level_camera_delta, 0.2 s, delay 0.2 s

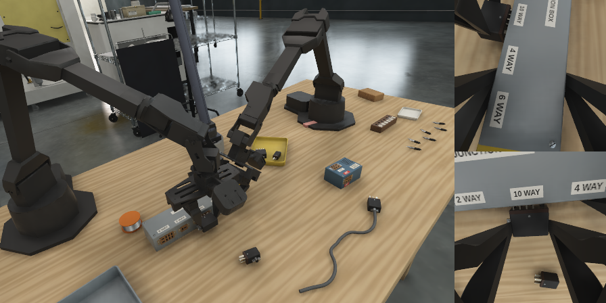R -73 424 429, -2 100 1, 81 1 59, 38. L -59 437 513, -46 77 -44, -70 -1 72, 62. Camera 464, -4 52 86, 100 7 0

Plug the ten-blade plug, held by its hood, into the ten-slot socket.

R499500501501501500495 L500500500500500500495
